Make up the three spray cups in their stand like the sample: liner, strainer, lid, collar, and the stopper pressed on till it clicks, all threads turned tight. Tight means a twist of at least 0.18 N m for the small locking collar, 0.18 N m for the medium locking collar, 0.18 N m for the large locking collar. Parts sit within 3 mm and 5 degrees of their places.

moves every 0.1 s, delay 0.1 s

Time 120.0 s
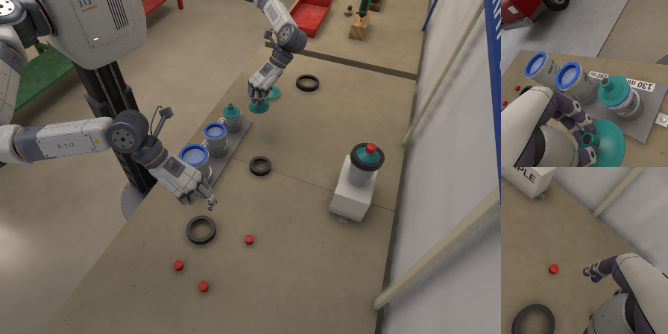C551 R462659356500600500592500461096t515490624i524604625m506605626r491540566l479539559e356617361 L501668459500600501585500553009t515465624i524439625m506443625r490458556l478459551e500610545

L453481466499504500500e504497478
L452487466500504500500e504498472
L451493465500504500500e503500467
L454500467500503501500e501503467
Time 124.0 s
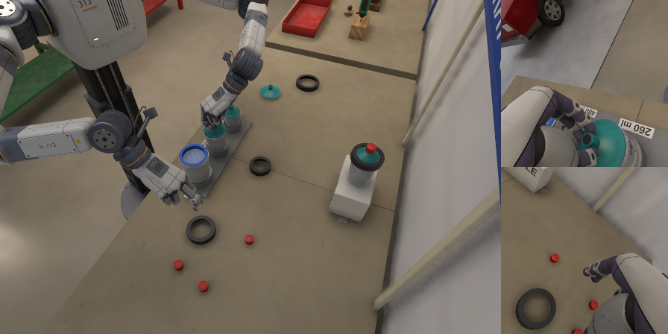C551 R448659356500600500592500461096t515490624i524604625m506605626r491540566l479539559e343616360 L469672435496600500589503546015t515468624i523436626m506440625r490457556l478458551e500617523

R468500500 L500493500500500498500t500516500i500486500m500483500r500502506l501502505
R479500500 L501487501500500496500t500512500r500501504l500502504
R490500500 L505481507i500496500m501495500r500503504l501502504
R497500500 L510478516500499499500r500502504l501502503
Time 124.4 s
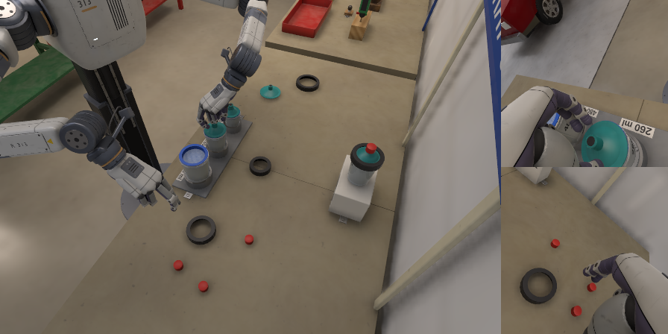C551 R438659355500600500592500461096t515490624i524604625m506605626r491540566l479539559e333615361 L470666436500600500589500546045t515483624i523423626m506423625r490460561l478461556e501614524

L518484529500498500500l501501503
L524495539500497500500
L528506547r500500502l500500501e498494546
L530511549501497500500l500500501
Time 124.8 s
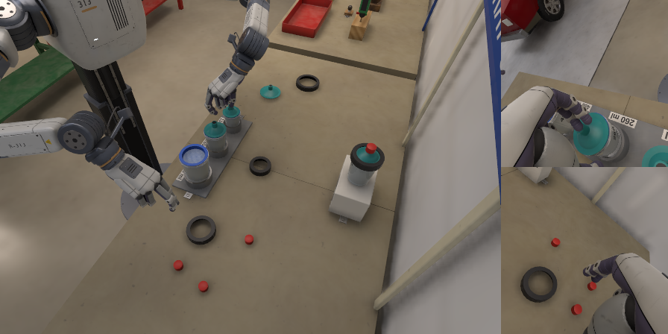C551 R438659356500600500592500461096t515490624i524604625m506605626r491540566l479539559e333615361 L478664450500600499587500548045t515484624i523423626m507423625r490460564l479462558e501611539

L531514550501497500500
L530514550500497500500r500499501l500499501
L531515551500497500500
L531515550500497500500
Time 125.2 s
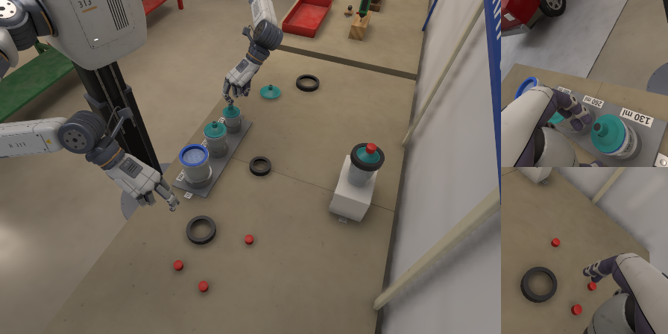C551 R438659355500600500592500461096t515490624i524604625m506605626r491540566l479539559e333615361 L491671472500600500585500553045t515484624i523423626m507423625r490460566l478461559e496610558

L531515550501497500500e487492534
L531514550501497500500e487490531
L531514550500497500500
L531515549500497500500
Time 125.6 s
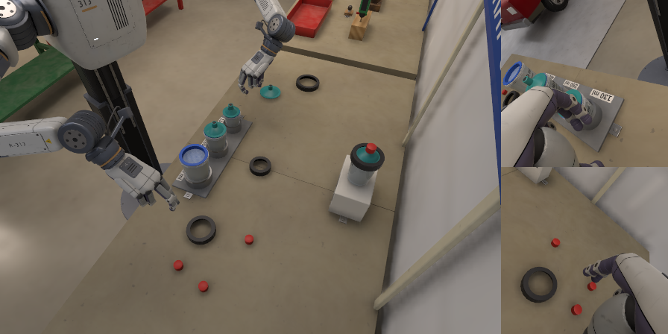C551 R438659355500600500592500461096t515490624i524604625m506605626r491540566l479539559e333615361 L502676490500600500583500556045t515484624i523423626m507423625r490460566l478461559e491607571

L531515549500497500500
L530515549501498500500
L528515546501498500500
L524515539501498500500
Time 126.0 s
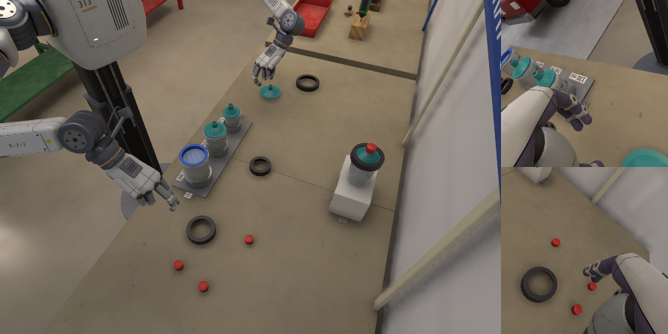C551 R438659356500600500592500461096t515490624i524604625m506605626r491540566l479539559e333615361 L513682510500600500581500559045t515484624i523423626m507423625r490460566l478461559e487605578

L517512526500498500500
L510509515
L505505507
hold
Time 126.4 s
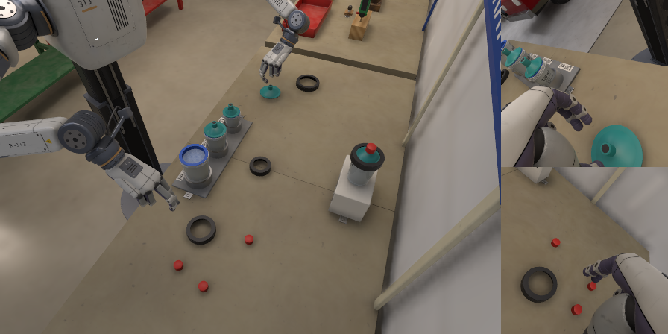C551 R438659355500600500592500461096t515490624i524604625m506605626r491540566l479539559e333615361 L518685517500600500580501560045t515484624i523423626m507423625r490460566l478461559e486606579

hold
hold
L499509499t500495500i500505500m500505500
L500518499
L500524499t500495500i500506500m500505500
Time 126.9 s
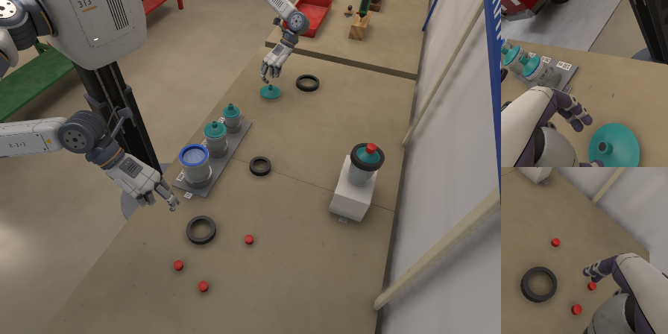C551 R438659356500600500592500461096t515490624i524604625m506605626r491540566l479539559e333615361 L518689517500600500580500560038t515480624i523426626m507427625r490460566l478461559e486607578

L500523499t500496500i500505500m500504500
L500519500t500496500m500503500e503504494
L500513500t500498500
L500506500500500499500t501492499i500505499m500504499r500500498l501500499
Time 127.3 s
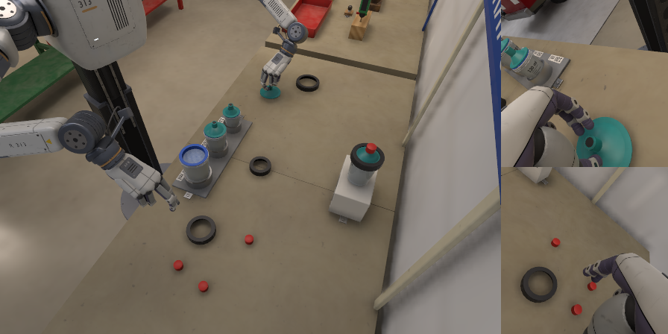C551 R438659355500600500592500461096t515490624i524604625m506605626r491540566l479539559e333615361 L518696517500600500580500560030t515476624i523431626m506431625r490460566l478461559e488609575

Lt500497499i500502499m500502499r499500500l501500500
Lt500501500i500499500m500499500r500500501
Lt500503501m500498501r500500501l500500501
hold
L501500500t500496500i500505500m500504500
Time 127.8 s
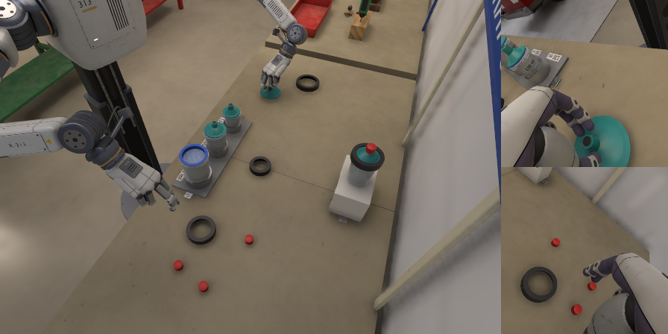C551 R438659355500600500592500461096t515490624i524604625m506605626r491540566l479539559e333615361 L518697517500600500580500560028t515475625i523432625m507431625r490460566l479461560e488610575

Lt500494500m500505500
Lt500494500i500505500m500505500
Lt500495500i500505500m500505500
Lt500495500i500505500m500505500
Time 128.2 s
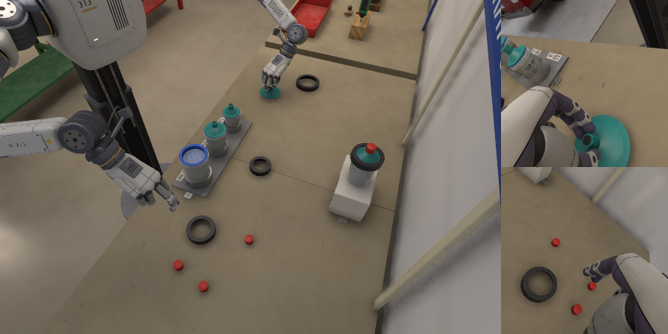C551 R438659355500600500592500461096t515490624i524604625m506605626r491540566l479539559e333615361 L518697517500600500580500560016t515468625i523438626m507438625r490460566l479461560e488610575

Lt500495500i500505500m500505500
Lt500500499i500500499m500505500
Lt500497499i500502499m500501499
Lt501490497i499505498m500503498r500500499l500500499
Lt501484495i499507498m499504497r500500497l500500497
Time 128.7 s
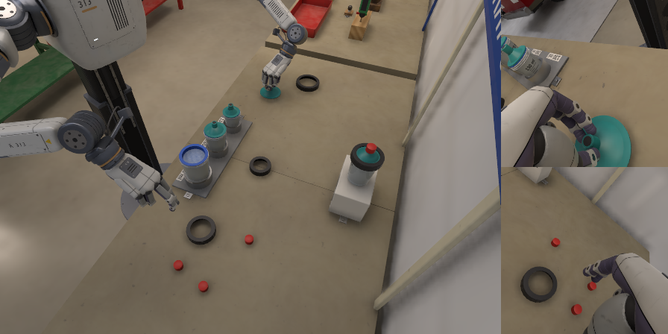C551 R438659355500600500592500461096t515490624i524604625m506605626r491540566l479539559e333615361 L518697517500600500580500560012t515468625i524440625m507441625r490460566l479461560e488610575

L500497500t501486496m499505498l501500497
L499491499i499507498r500500497
L496482494i499508498m500506498r500500497l501499497
L492473486500501500500t502487496
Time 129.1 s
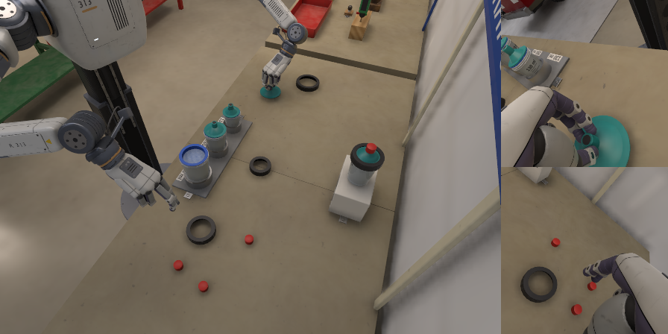C551 R438659355500600500592500461096t515490624i524604625m506605626r491540566l479539559e333615361 L518694516500600500580500560010t515465624i524440625m506441625r490460562l479460556e487608576

L486469475r500500497l500500498
L480469464500502500500r500500497l500500498
L475471457t502488497m500505498l500500498
L473473454500502501500r500499497l500499498
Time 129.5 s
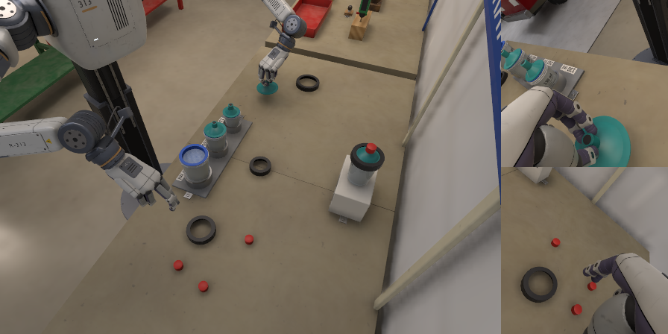C551 R438659356500600500592500461096t515490624i524604625m506605626r491540566l479539559e333615361 L512683506500600500581500558009t515465624i525441626m506442625r490460559l479460553e488606576

L473474453500502501500e511499482
L473474452500502500500
L473474452500502500500r499499499l500499499
L472474452
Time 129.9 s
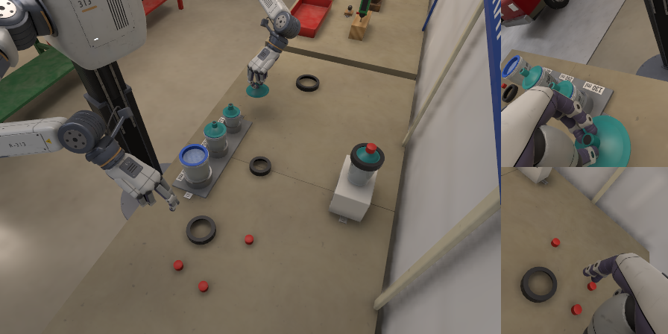C551 R438659356500600500592500461096t515490624i524604625m506605626r491540566l479539559e333615361 L502672487500600501583499556009t515465625i525440626m506442625r490459557l478459552e492607568

L472477452500502500500
L472479451499502500500t503488496r500498499
L472483450499503500500e513503461
L471486449e512502457
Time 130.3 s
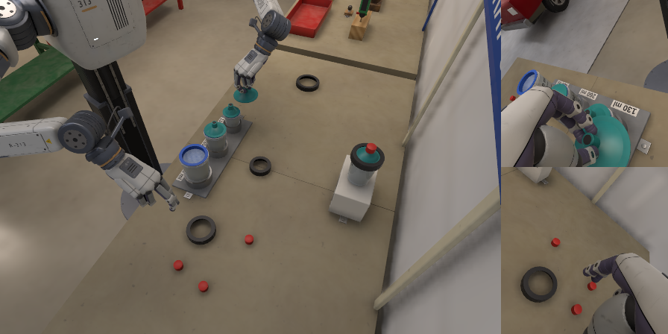C551 R438659355500600500592500461096t515490624i524604625m506605626r491540566l479539559e333615361 L491663468500600500584500554009t515465625i525440626m506442625r490457556l478458551e498608554

L470490449500502500500e511500452
L470491448500502500500
L470493448500502500500
L470494448499502500500
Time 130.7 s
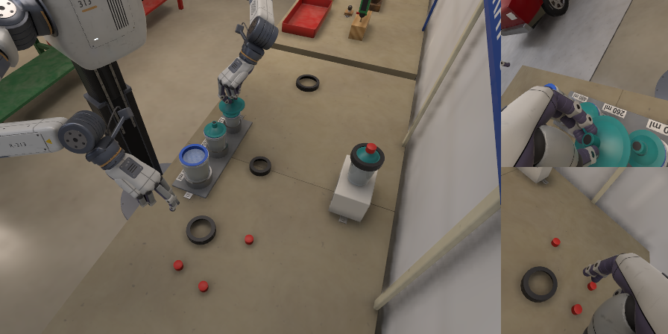C551 R438659355500600500592500461096t515490624i524604625m506605626r491540566l479539559e333615361 L479659447500600501586499551009t515465624i525440626m506442625r490457556l478458551e502609534

L470497448499502500500
L470498448499502500500e495500445
L470498448500503500500
L470497448t502486496i497509497
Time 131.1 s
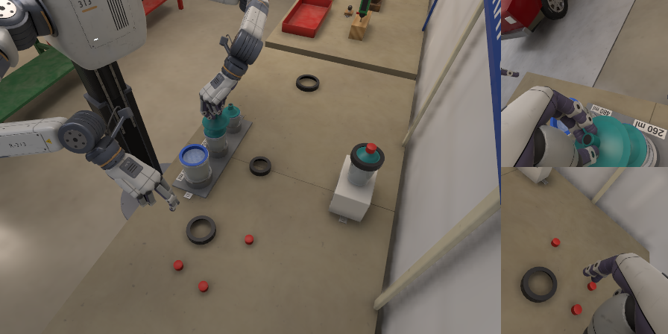C551 R439659356500600500592500461096t515490624i524604625m506605626r491540566l479539559e333615361 L468658426500600500587500549009t515465624i525440626m506442625r490457556l478458551e500610512

L471500451500502500500t503485495i497510496m500506497
L474502456499502500500t503483494i497511496m500507497e483501455
L481505467i498511496e486499467
L489505480e490502479
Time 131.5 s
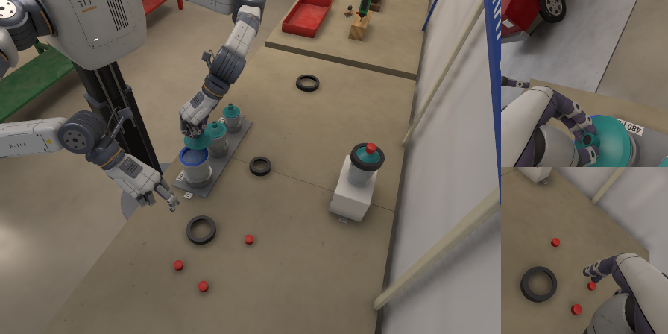C551 R438659355500600500592500461096t515490624i524604625m506605626r491540566l479539559e333615361 L456659406500600501589500546009t515465624i524440626m507442625r490457556l478458551e494610493

L495504490e495502491
hold
hold
hold
